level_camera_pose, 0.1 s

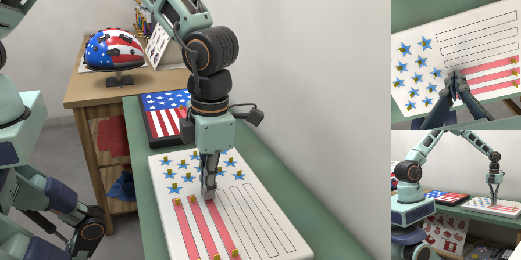R 21 384 422, 0 100 0, 28 0 -96, 0. Base. Camera 442, -1 50 87, 100 1 0
R505596356500600500528500404000 B500500500

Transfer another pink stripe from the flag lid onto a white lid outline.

R505597356500600500528500404000
